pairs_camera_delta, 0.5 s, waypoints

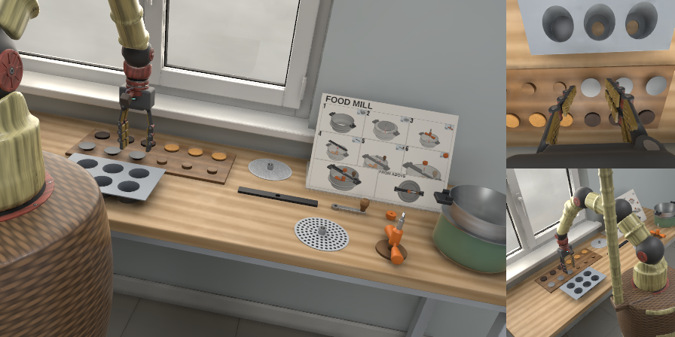R -356 -77 1341, -13 88 45, -98 -18 5, 63. Base. Camera 668, 13 -88 -47

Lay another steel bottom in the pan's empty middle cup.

position x=+0 y=+6 z=+11 rotation rx=+0.5 ry=+0.0 rz=+0.2 | base forward=+0 left=+0 turn_left=+0.0
